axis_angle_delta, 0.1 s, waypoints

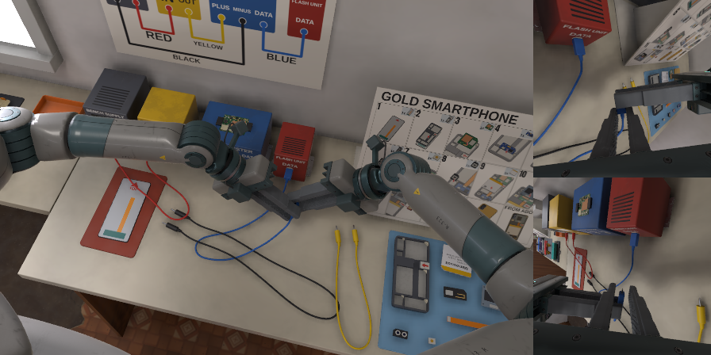R 566 -205 98, 0 71 -71, 0 -71 -71, 25. L 536 -196 101, 0 -71 -71, 0 -71 71, 16. Base. Camera 62 -233 985, 52 10 -85, 23 -97 2

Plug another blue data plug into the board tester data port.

right position: -0.5 -2.2 2.0; rotation: -0.76 -0.64 0.14 0.3
left position: 0.1 0.2 -0.2; rotation: 1.00 0.09 -0.01 1.1; gripper: 0.0
base: 0.0 0.0 0.0
